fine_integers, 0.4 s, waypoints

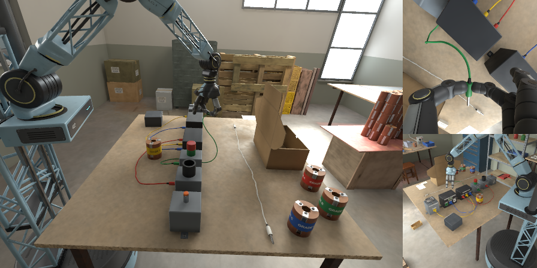R 779 109 967, 4 -3 -100, -43 90 -5, 5, tips 0 -17 156, 30 96 176, 0 12 158, -30 105 172. Base. Camera 488 -835 1360, 23 86 -46, 97 -24 4
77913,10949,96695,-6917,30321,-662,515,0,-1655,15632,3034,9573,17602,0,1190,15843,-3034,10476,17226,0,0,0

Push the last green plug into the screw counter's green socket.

66251,10687,97347,-3699,31066,-877,0,0,74,14514,3034,9526,17624,0,-1614,13812,-3034,10465,17234,43,0,0
